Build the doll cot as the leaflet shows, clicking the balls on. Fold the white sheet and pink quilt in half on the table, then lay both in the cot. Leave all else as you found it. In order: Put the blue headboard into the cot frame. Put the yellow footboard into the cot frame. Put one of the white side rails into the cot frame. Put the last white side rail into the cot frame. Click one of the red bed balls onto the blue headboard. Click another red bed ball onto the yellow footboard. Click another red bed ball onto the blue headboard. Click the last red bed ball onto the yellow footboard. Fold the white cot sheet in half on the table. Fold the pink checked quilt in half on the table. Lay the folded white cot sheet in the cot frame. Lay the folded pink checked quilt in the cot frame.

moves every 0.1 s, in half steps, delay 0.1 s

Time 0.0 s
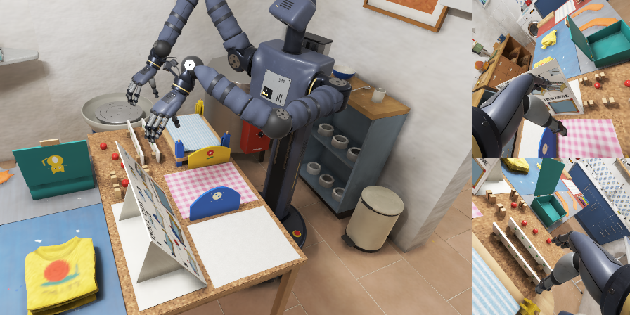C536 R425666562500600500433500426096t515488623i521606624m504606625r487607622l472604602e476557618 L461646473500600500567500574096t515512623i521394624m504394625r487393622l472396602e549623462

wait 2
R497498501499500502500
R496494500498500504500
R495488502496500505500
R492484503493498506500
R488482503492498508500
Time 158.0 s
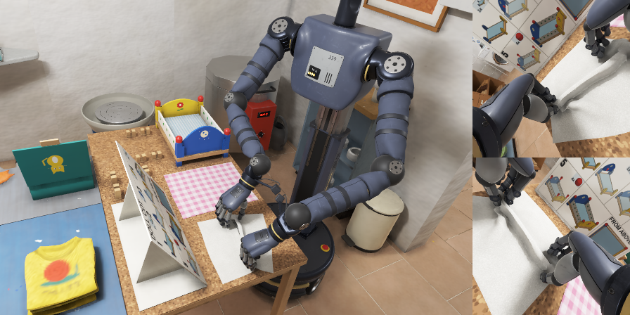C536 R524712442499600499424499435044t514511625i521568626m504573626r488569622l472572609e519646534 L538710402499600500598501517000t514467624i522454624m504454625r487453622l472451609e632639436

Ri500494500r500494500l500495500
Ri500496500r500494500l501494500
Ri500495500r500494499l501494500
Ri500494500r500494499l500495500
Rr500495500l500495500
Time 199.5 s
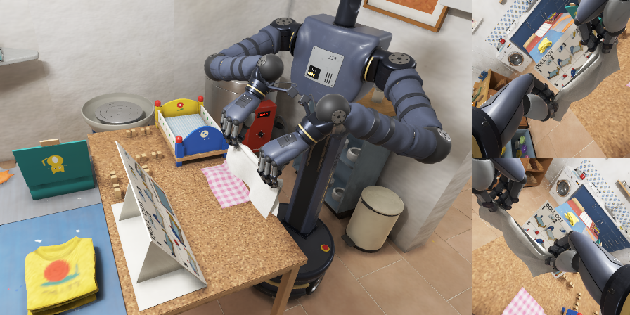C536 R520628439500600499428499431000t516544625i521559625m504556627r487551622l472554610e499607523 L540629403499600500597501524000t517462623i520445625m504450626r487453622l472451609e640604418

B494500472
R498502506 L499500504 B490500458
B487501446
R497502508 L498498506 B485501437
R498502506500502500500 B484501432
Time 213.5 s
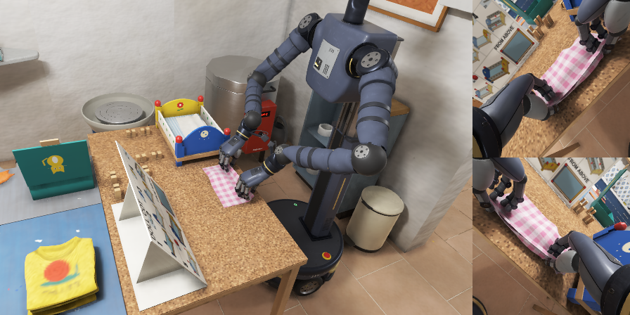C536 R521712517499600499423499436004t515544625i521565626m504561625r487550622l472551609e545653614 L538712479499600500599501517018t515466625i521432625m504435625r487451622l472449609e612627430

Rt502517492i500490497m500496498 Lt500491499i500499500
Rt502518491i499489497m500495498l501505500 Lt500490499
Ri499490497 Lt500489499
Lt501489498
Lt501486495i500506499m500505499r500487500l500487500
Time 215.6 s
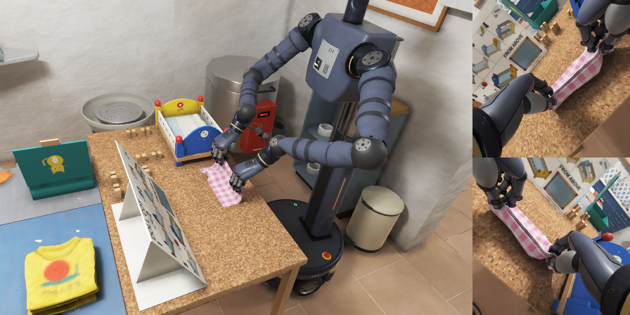C536 R513702514499600499423499436000t516547623i521562625m504559624r487556622l473559609e540649611 L531701476499600500599501517000t516451624i521435625m504438625r487443622l473440609e609621428

hold
hold
hold
hold
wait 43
R487482494 L485482494
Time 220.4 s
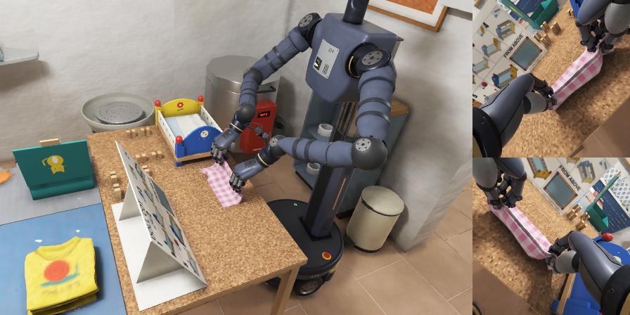C536 R513702514499600499423499436000t516547623i521562625m504559624r487556622l473559609e540649611 L531701476499600500599501517000t516451624i521435625m504438625r487443622l473440609e609621428

R472462488 L470462488
R457444482 L457442482
R448432477e462460475 L448430477
R444424475 L444424475
R446422477 L446424477
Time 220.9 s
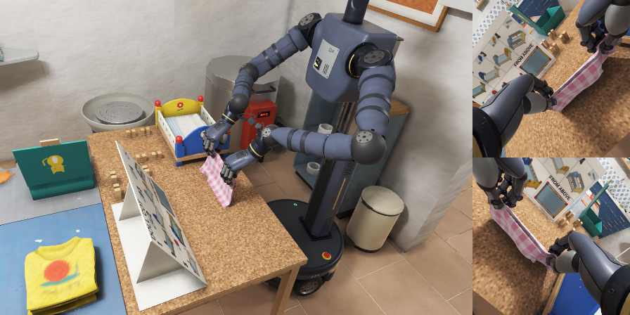C536 R503689509499600499423499436000t516547623i521562625m504559624r487556622l473559609e534643607 L521688471499600500599501517000t516451624i521435625m504438625r487443622l473440609e606615426

R453418480 L453418480
R459412481 L459412481e483454492
R468404486 L470404486
R477398491 L479398491
R487396494e472448486 L487396494
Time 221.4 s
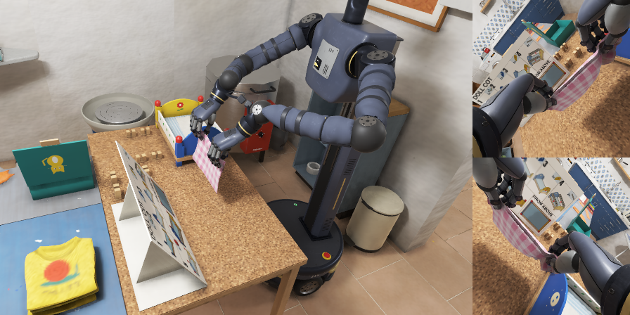C536 R492664504499600499423499436000t516547623i521562625m504559624r487556622l473559609e526631599 L510663466499600500599501517000t516451624i521435625m504438625r487443622l473440609e601604425

R494394497 L492394497
R494392499 L494392499
R490396503 L493396505
R479414527 L480414529e465462511
R465438555 L463438555
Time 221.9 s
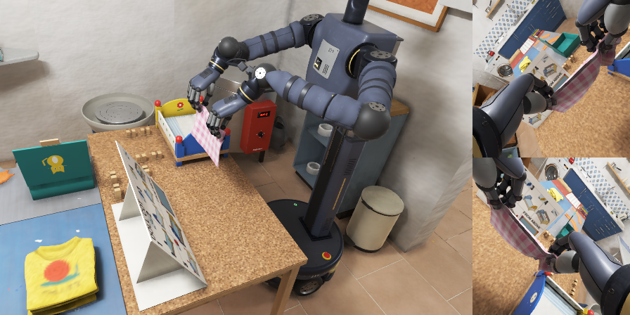C536 R489635504499600499423499436000t516547623i521562625m504559624r487556622l473559609e519617595 L507635466499600500599501517000t516451624i521435625m504438625r487443622l473440609e599594424

R450466579500498500500 L452466579
R444488592 L446488594
R444498594e498494577 L446498596
R446500592 L448498592500498502500
R448498592 L450498592
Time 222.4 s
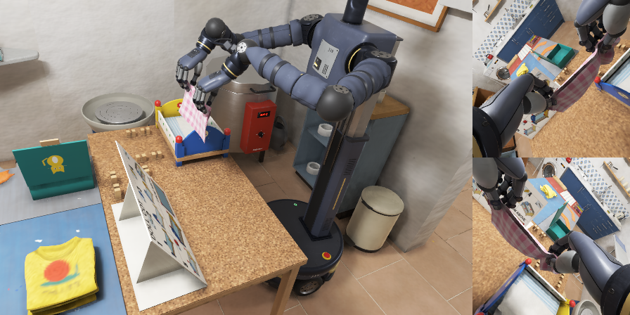C536 R475629527499600499423499436000t516547623i521562625m504559624r487556622l473559609e517613611 L493628489499600500599501517000t516451624i521435625m504438625r487443622l473440609e578590435

R448500592500498500500 L450498592e427490575
R446498592 L448498594500498500500
R446498594 L446498594
R446496594e513486551 L448498594
R448498592e512484545 L450498592
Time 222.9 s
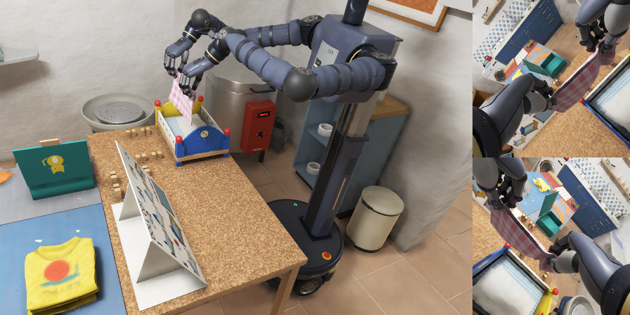C536 R460629552499600499424498435000t516547623i521562625m504559624r487556622l473559609e519613629 L478628515500600500598500519000t516451624i521435625m504438625r487443622l473440609e558589456

R449504588500498500500e511488539 L452504589
R453518583 L453518583498498502500
R460544562 L460544562
R471570538 L473570538
R486582514 L485584512
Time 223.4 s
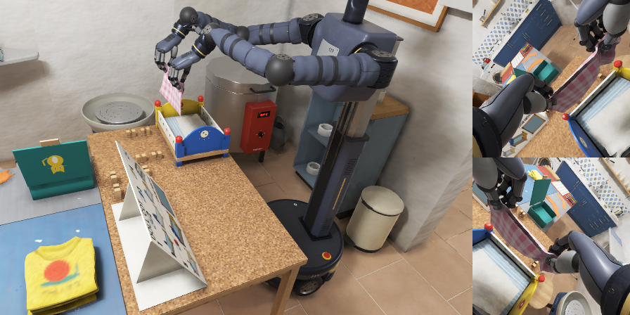C536 R447635573499600499425499434000t516547623i521562625m504559624r487556622l473559609e522611638 L466634536499600499598501519000t516451624i521435625m504438625r487443622l473440609e548589481

R494584499 L494586497
R497586492 L497586494
R497586496 L497588496e507542505
R505582503 L502584502e507536505
R511578509 L511578505e507536505
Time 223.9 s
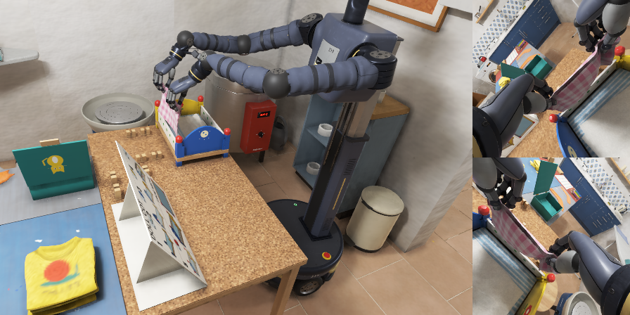C536 R445659574499600499425499434000t516547623i521562625m504559624r487556622l473559609e525621638 L464658536499600499598501519000t516451624i521435625m504438625r487443622l473440609e548602486

R526564513 L526564513
R541552519 L541552519
R549546522 L549546522
R549546522 L549546522
R545546522 L547548520
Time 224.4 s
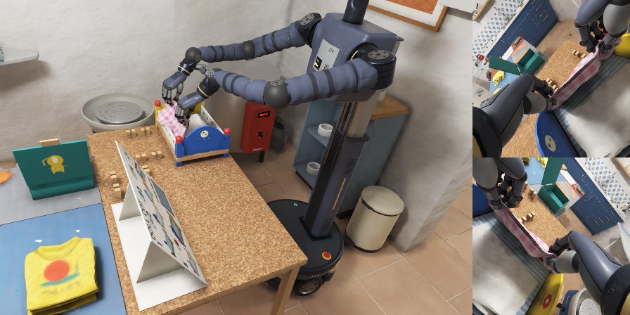C536 R454675578499600499425498434000t516547623i521562625m504559624r487556622l473559609e533628644 L473675541498600499598502519000t516451624i521435625m504438625r487443622l473440609e550611486

R545546522 L545548522
R547546522 L545546522e508524501
R547546522e531504534 L547548522e508522503
R547548522 L547546522
R545544522 L545544522e517540508
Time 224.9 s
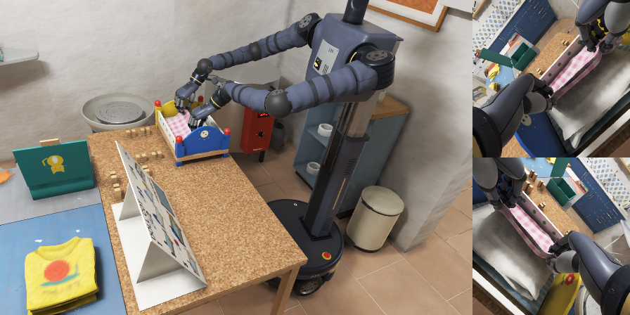C536 R467688585499600499425498434000t516547623i521562625m504559624r487556622l473559609e543632654 L486688547498600499598502519000t516451624i521435625m504438625r487443622l473440609e553618486

R541536519 L541534521e521544503
R534522515 L534522515502500500500e516532502
R521510509 L519510507
L506502501
hold
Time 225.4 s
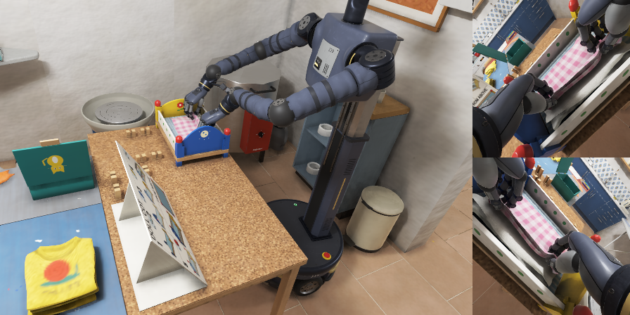C536 R475695589499600499425498434000t516547623i521562625m504559624r487556622l473559609e549632661 L494694551498600500598502519000t516451624i521435625m504438625r487443622l473440609e557627487

hold
L500500500
hold
hold
hold
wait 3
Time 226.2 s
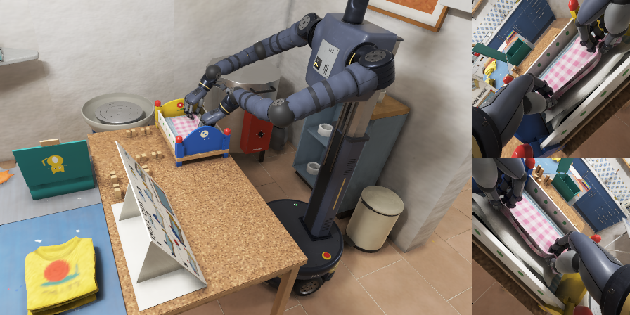C536 R475695589499600499425499434000t516547623i521562625m504559624r487556622l473559609e549632661 L494695551499600500598501519000t516451624i521435625m504438625r487443622l473440609e557627487

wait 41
R500498500 L500498500
R498496500t501508496i500495498m500501500r500504500l499503500 L498496498t500491496i500506498m500503499r500496500l499497500
R498494498t500489501i500504500m500509501r500513500l500510501 L498496498t499511501i500497500m500494500r500490500l499490501
R498496498t499473502i500513501m500516502r500518500l500514501 L498496498t500524501i500490500m500486500r500482500l500486501
R498496498t499470502i500515501m500515501r500512500l500512500 Lt499531501i500487501m500485500r500486500l501487500
Ri500510500r500509500l501510499 L500496498t499524500i500491500m500491500r500490500l501490499
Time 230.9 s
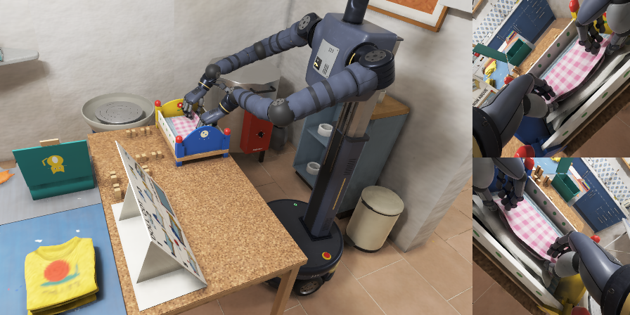C536 R475694589499600499425499434025t515531625i521571625m504571626r487571622l472571610e549632661 L494694551499600500598501519022t516466625i521429625m504429625r487429622l472429610e557626486

R498496498l500507499 L500496498t499512499l500494499
R498494498t500498500 L498494498
R498492498 L498492500t500501500
R498488498 L498488500
R500480500 L500480500
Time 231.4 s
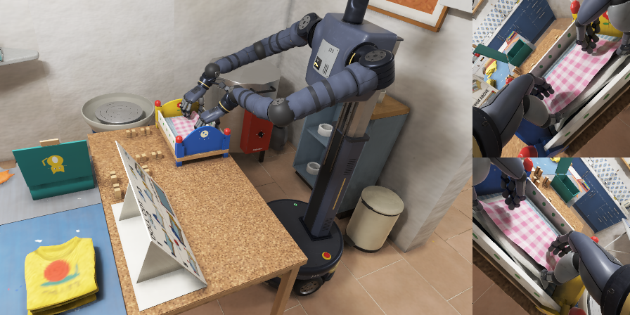C536 R474693588499600499425499434045t515517625i521577625m504577625r487577622l472579609e548631660 L493692551499600500598501519045t515483624i521423625m504423625r487422622l472421609e556626486

R500472500 L500472498
R500464500 L500464498
R500456500 L500454500
R502440502 L500438500e486468490
R503424504 L502422500e484458486
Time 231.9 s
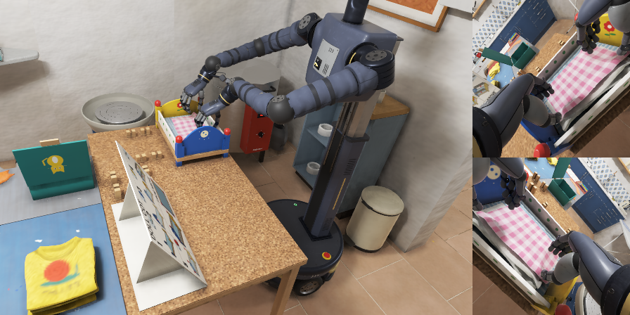C536 R474683588499600499425499434045t515517625i521577625m504577625r487577622l472579609e548628662 L493682551499600500598501519045t515483624i521423625m504423625r487422622l472421609e555623484

R506416511 L508412499e486458486
R513414520 L516412498e488460485
R521420535 L534418495
R527428547 L552428495
R532436554 L566440493
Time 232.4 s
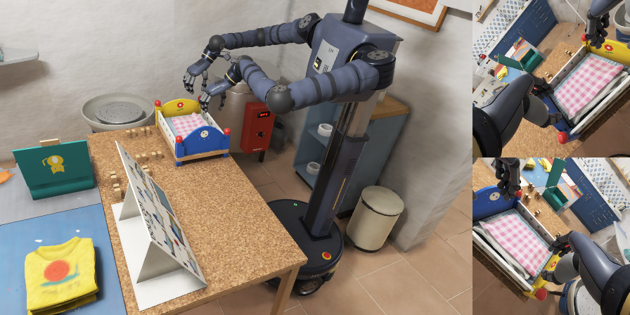C536 R477661595498600499425498434045t515517625i521577625m504577625r487577622l472579609e549618670 L499659550498600500598502519045t515483624i521423625m504423625r487422622l472421609e552612479

R532444556 L567448491
R524454543 L554460493
R514466526 L536470495e499484492
R506482513 L516484498
hold
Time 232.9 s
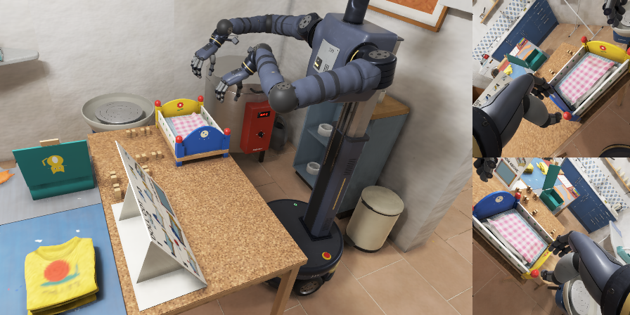C536 R484648606498600499425498434045t515517625i521577625m504577625r487577622l472579609e557603680 L513647549498600500598502519045t515483624i521423625m504423625r487422622l472421609e552608474

L500502500
hold
hold
hold
hold
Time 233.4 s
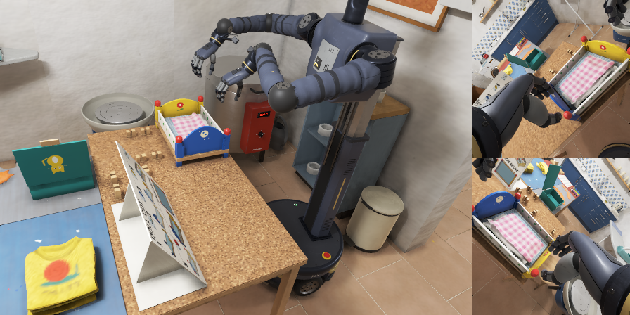C536 R484648606499600499425499434045t515517625i521577625m504577625r487577622l472579609e557602681 L513647549499600500598501519045t515483624i521423625m504423625r487422622l472421609e552607474

hold
hold
hold
hold
hold
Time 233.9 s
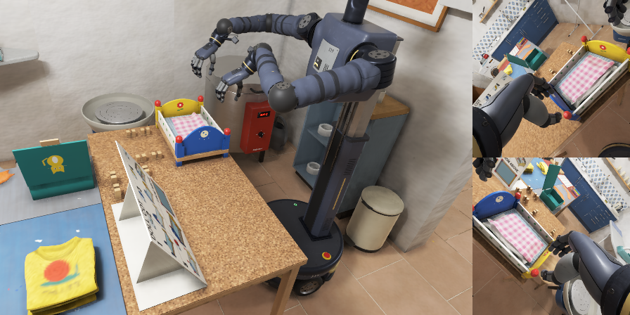C536 R484648606499600499425499434045t515517625i521577625m504577625r487577622l472579609e557602681 L513647549499600500598501519045t515483624i521423625m504423625r487422622l472421609e552607474

done
